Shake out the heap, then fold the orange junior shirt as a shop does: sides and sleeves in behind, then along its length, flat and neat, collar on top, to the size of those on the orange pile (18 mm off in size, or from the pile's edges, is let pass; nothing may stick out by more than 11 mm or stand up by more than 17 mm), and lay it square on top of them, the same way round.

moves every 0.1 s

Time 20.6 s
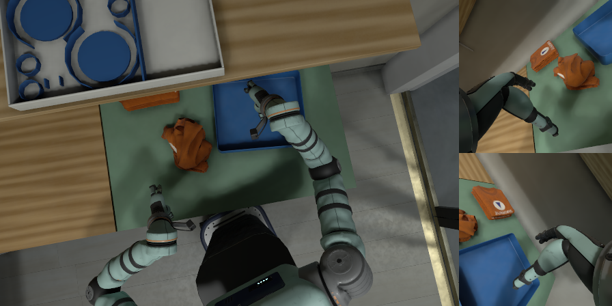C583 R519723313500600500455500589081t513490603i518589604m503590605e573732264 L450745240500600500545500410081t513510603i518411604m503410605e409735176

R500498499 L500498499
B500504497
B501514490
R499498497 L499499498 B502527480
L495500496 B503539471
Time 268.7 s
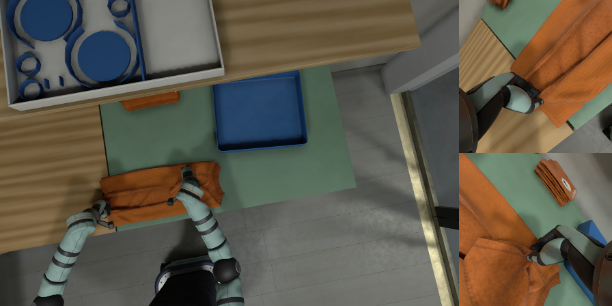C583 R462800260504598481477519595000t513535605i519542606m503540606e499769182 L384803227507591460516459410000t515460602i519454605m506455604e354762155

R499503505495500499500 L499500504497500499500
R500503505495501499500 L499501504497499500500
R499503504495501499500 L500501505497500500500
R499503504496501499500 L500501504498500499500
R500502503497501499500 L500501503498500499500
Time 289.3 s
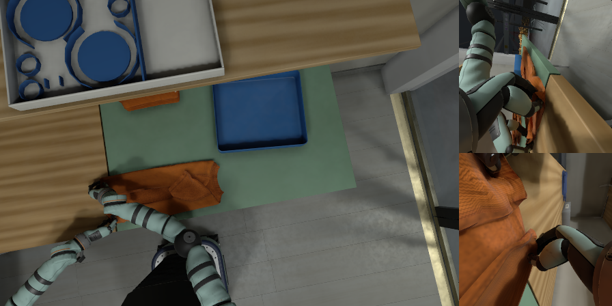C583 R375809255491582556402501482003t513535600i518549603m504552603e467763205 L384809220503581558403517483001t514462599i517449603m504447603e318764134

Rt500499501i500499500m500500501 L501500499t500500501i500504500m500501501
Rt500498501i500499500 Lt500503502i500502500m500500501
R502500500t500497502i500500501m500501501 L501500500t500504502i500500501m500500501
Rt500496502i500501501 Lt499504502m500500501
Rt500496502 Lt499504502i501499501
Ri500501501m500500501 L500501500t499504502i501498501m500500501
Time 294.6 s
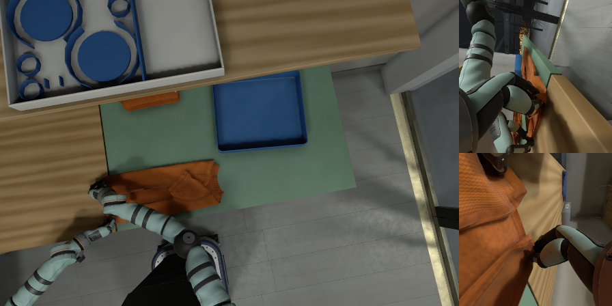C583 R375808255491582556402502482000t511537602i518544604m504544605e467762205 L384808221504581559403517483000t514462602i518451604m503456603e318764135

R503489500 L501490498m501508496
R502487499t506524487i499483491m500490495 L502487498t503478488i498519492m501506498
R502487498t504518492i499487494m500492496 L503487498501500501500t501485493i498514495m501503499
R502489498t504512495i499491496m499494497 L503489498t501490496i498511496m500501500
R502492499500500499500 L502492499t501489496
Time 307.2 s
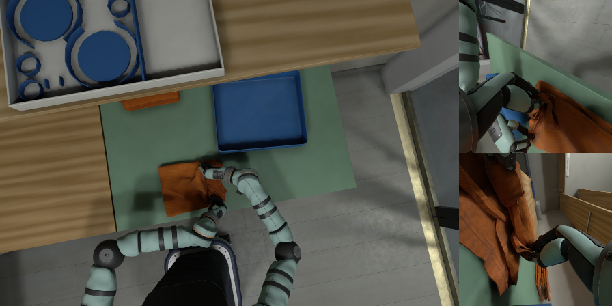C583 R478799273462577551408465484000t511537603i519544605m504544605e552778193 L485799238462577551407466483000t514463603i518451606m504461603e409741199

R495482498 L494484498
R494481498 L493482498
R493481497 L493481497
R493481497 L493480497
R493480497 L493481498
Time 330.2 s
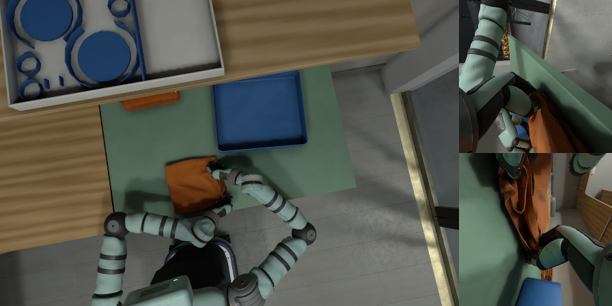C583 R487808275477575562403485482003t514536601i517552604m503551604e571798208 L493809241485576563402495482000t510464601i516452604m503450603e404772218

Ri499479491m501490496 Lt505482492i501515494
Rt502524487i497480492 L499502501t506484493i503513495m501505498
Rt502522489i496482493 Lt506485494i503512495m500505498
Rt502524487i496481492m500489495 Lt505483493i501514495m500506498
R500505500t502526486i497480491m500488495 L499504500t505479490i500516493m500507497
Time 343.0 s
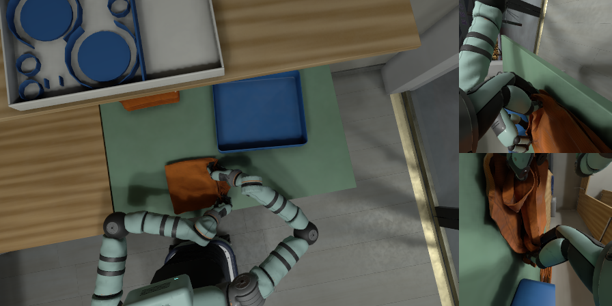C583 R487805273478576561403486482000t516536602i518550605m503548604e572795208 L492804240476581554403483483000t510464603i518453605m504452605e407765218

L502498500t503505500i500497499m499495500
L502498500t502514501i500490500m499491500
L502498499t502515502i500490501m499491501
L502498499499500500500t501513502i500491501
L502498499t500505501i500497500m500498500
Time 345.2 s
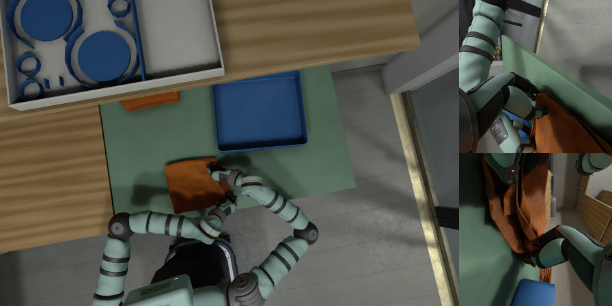C583 R487805273478576561403486482000t516536602i518550605m503548604e572795208 L496804241476581554403483483024t512479605i518442605m503443605e411765218

L508499501
L509498501501500499500
L510496500501500497500
L509493500501500495500t500501500i500498500m500498500
L505492500501500495500
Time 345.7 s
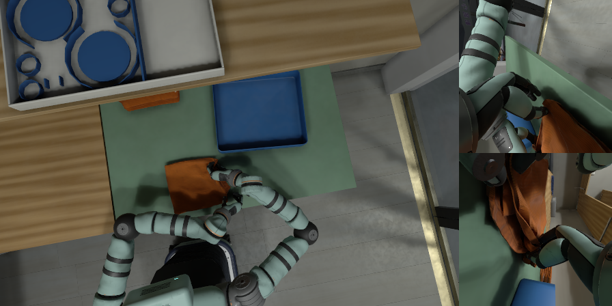C583 R487805273478576561403486482000t516536602i518550605m503548604e572795208 L502803242479581555402487482024t512479605i518442605m503442605e415765217

L501491500501500496500t500502500
L499490500501500496500t500504500i500497500m500496500
L497489499500500497500t500502500i500498500m500498500
L495489499500500497500t500505500i500495500m500495500
L495490499501500497500t500502500i500498500m500499500
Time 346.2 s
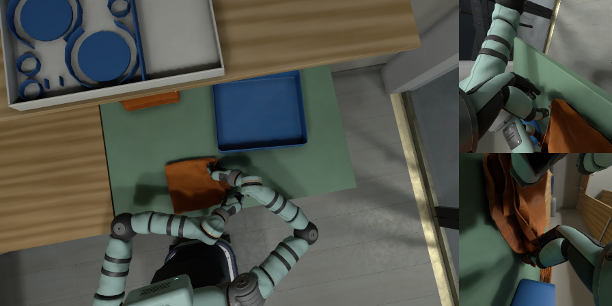C583 R487805273478576561403486482000t516536602i518550605m503548604e572795208 L501798242485582555402494482032t512483605i518438605m503438605e412765218

L495492498501500498500t500504500i500496500m500496500
L495494499
L497496499
hold
hold
hold
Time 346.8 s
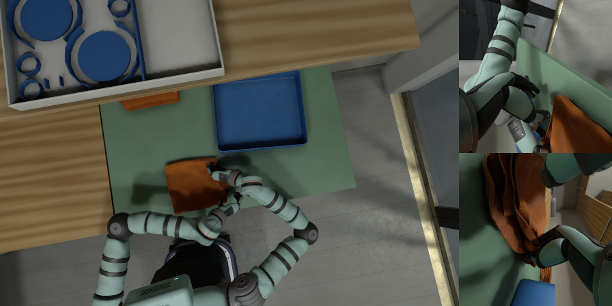C583 R487805273478576561403486482000t516536602i518550605m503548604e572795208 L500796242486582556402496482039t512486605i518434605m503434605e410764218

L498499499500500499500t501501500
L497500500t501502500i500499500m500499500
L497502501
L496503501500500499500t500502500i500498500m500498500
L495503501
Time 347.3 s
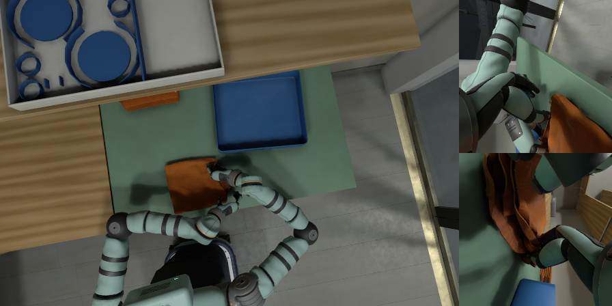C583 R487805273478576561403486482000t516536602i518550605m503548604e572795208 L499797243487582556402497482042t513488605i518434605m503433605e409765218

L495504501500500499500t500502500
L496505501501500498500
L496505500i500499500m500499500
L497505500
L498505500500500499500
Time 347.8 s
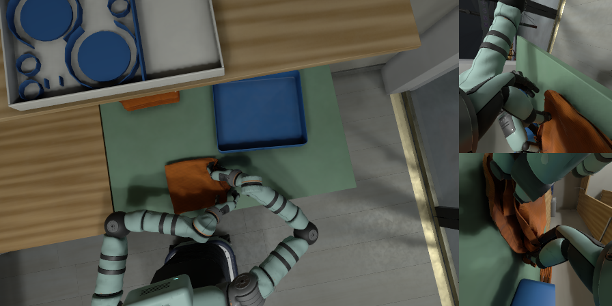C583 R487805273478576561403486482000t516536602i518550605m503548604e572795208 L497801244489582557402499482045t513490605i518432605m503432605e406769218

L499506500
L499506500
L499506499
L499505499
L499505499
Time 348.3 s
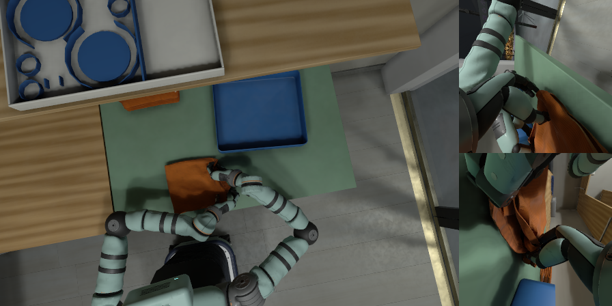C583 R487805273478576561403486482000t516536602i518550605m503548604e572795208 L497805244490582556402500482045t513490605i518432605m503432605e405772218

L499504499
L499503499
L499502499
hold
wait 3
Lt500501499
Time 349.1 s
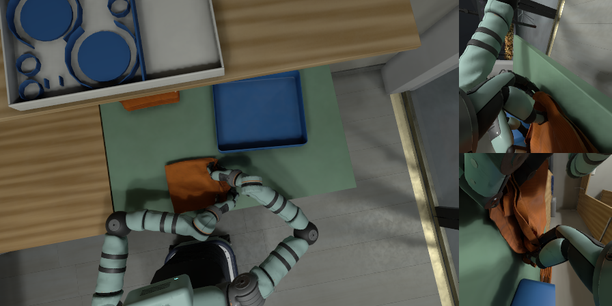C583 R487805273478576561403486482000t516536602i518550605m503548604e572795208 L497807244489582556402500482045t513490605i518432605m503432605e405773218

L499500500
hold
L499500500
L499500500
L499500500
L499500500t501500501
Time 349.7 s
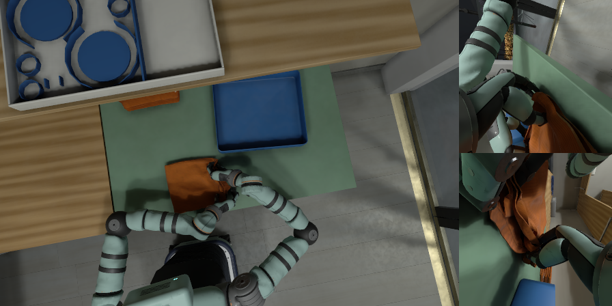C583 R487805273478576561403486482000t516536602i518550605m503548604e572795208 L497808245489582556402500482046t512490604i518432605m503432605e405774218

L499500500
L499500500
L499501500
hold
hold
L499500501t503500500
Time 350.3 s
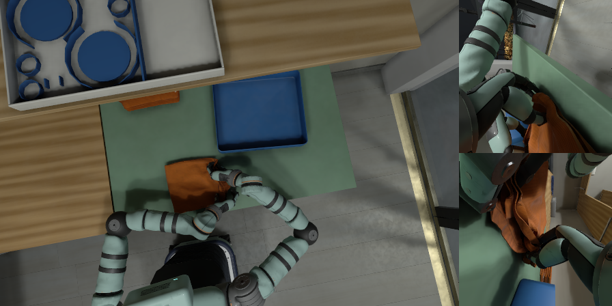C583 R487805273478576561403486482000t516536602i518550605m503548604e572795208 L497808245489582556402499482046t511490604i518432605m503432605e405774218

hold
L499501500t504500500
L499501500
Lt504500501
Lt505500501
hold
L499501501
hold
Lt505499500
Lt506499500
Lt505499500i500501500
L499501500500501500500t502497500i500502500m500501500
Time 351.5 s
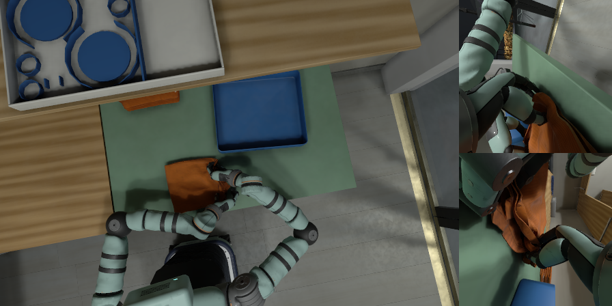C583 R487805273478576561403486482000t516536602i518550605m503548604e572795208 L497808245489582556402499482046t512490604i518432605m503432605e405774218

L498501499499501502500t502490499i499507499m501503499
L497501499t501499500i500501500m500501500
Lt502488498i500508499m500504499
L497500499t503479496i500513498m500508499
Lt504467490i500521495m500512498
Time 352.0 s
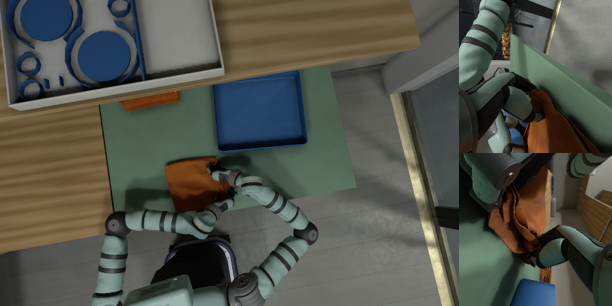C583 R487805273478576561403486482000t516536602i518550605m503548604e572795208 L495808245488582556402497483023t511477603i518444604m503438604e405773218

L497500499t504475492i499516496m500510498
L497500499t503485495m500508498
L497500499t502495500i500507499m500505500
L497500499t502500501i500505500m500502501
L496501500t502501501
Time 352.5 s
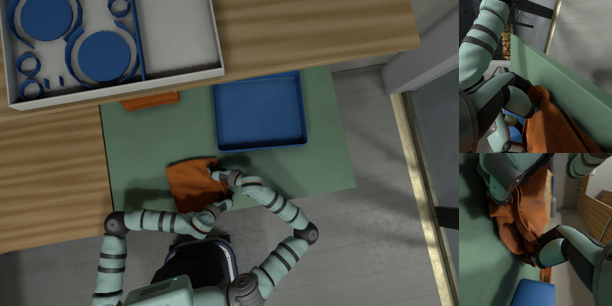C583 R487805273478576561403486482000t516536602i518550605m503548604e572795208 L494808245488582556402497483005t512465601i517449604m503446604e404774218

L496501500t502502502i500504500m500502501
L496501500t502502502i500503500m500501501
L496501500t501508503i501498501m500498501
L496502499t501506502i500499500m500499500
L496502499t502500501i500503499m500502500
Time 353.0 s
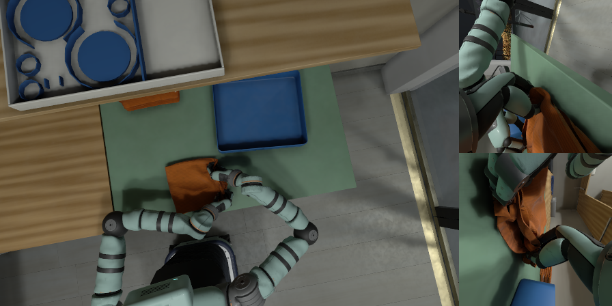C583 R487805273478576561403486482000t516536602i518550605m503548604e572795208 L493808245488582556401497483010t511469603i517447605m503446605e402774219

Lt503490497i500510497m500505498
L496502500t504480492i500516494m501508497
L496502500t506473485i499521490m501511495
L496502500t506473485i499521490
Lm500509496
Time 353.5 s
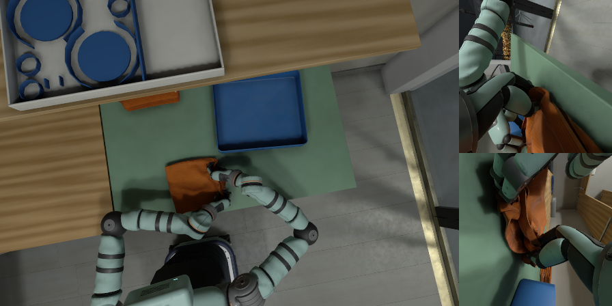C583 R487805273478576561403486482000t516536602i518550605m503548604e572795208 L492808245488582556402498483002t512465602i518450604m504450603e401774219

L497502499t505474485m500509496
L497502499t505473484i499522489m500510496
hold
L498502500i499523489
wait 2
L498503500t506472484i499523489m501510496
hold
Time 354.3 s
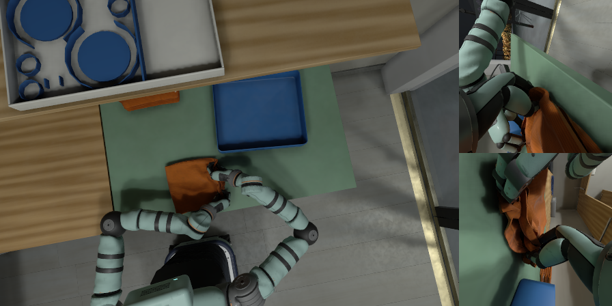C583 R487805273478576561403486482000t516536602i518550605m503548604e572795208 L491808245488582556402498483001t512465602i517450605m504451604e401774219

hold
R499499500 Li499524488m500511495
hold
Lm499511495
L499502500t506471483
R499497500 L499500500
R499495500 L499497499500500501500i499524488
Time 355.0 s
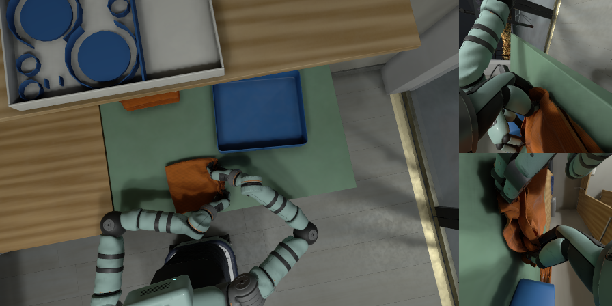C583 R487805274478576561403486482000t516536602i518550605m503548604e572795208 L491808245488582556402497483001t512465602i517450605m503452604e401774219

R499494499 L499494499501499501500
R498492499500500499500 L499491498
R497491499 L499488497501500501500t505473486i499522490m501509496
R497490498 L499487497t504480491i499518493m501507497
R498490498501501499500 L499487498501500500500t503487495i499513495m501504498
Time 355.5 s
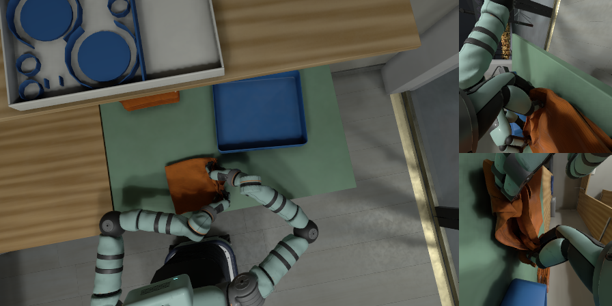C583 R486801274479576562402487482000t516536602i518550605m503548604e572793210 L491803244486581557402496482001t512465603i518451606m503452605e401770219

R497490499 L498487498m501505498
R496490499501500499500 L497487498501500500500
R497490499501500499500 L497487498
R497490499501500499500 L497488498501500500500i500513495
R496490499501500499500 L497488498
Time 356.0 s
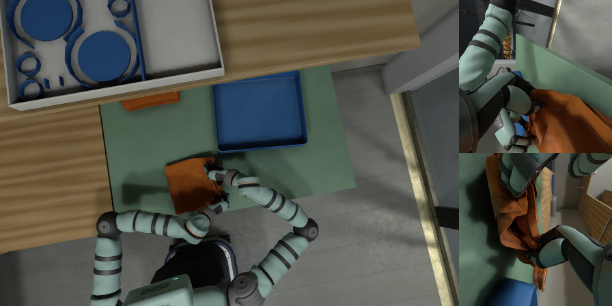C583 R485796274481575563402490483000t516536602i518550605m503548604e571789212 L490797244486580558402496482002t512466603i517451605m504452605e401766219

R495489498501500499500 L496488497
R495489498501500499500 L495487497501500500500
R495489498501500499500 L495487498
R495490498501500499500 L495489498
R495490499501500499500 L496490498501500501500
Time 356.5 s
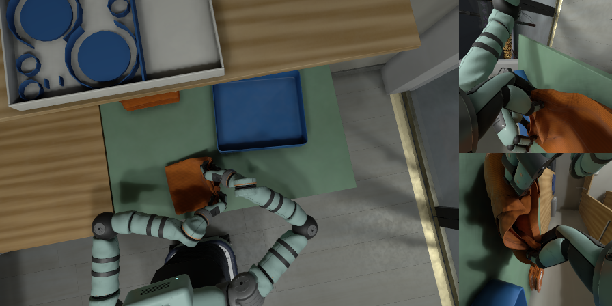C583 R483791273482574564402492482000t516536602i518550605m503548604e569786214 L488791243486579559402496482002t512466603i518451606m504452605e399762218

R496492499 L496491498
R497494498 L497493498
R498496498 L498496498
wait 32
Rm501489495
hold
Ri499477488
Rt502529483
Rm501489494
Ri499476488
hold
